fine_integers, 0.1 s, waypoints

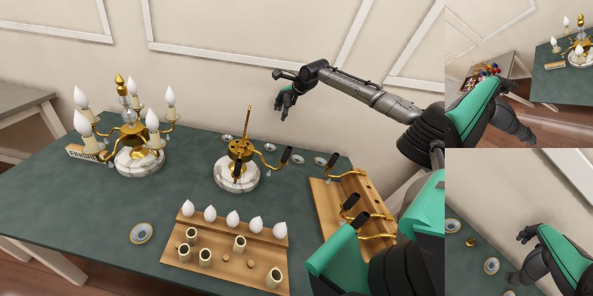R 539 -641 195, 1 1 -100, 82 -57 0, 70, tips 15 4 124, 24 89 125, 6 89 125, -10 40 66, -22 39 60. L 535 328 465, -1 0 -100, -98 21 0, 96, tips 15 12 123, 21 -106 124, 4 -106 125, -13 -107 122, -28 -104 102. Base. Head -34 32. Camera 143 -50 517, 61 -48 -63, -56 -83 9
53934,-64150,19453,-27798,-14580,-140,7036,1469,388,12421,2375,8932,12532,602,8916,12550,-978,4017,6584,-2158,3873,5974,53529,32762,46485,19755,-24352,-25,9600,1509,1201,12308,2107,-10567,12423,401,-10620,12530,-1251,-10690,12154,-2811,-10438,10221,0,0,0,-5994,5501

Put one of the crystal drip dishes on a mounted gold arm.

53635,-64291,17333,-27796,-14578,-145,7039,1476,396,12423,2372,8950,12531,598,8934,12551,-981,4007,6582,-2138,3876,5980,53520,32738,46453,19829,-24306,93,9600,1509,1201,12308,2107,-10567,12423,401,-10620,12530,-1251,-10690,12154,-2811,-10438,10221,1,-37,6,-5892,5512
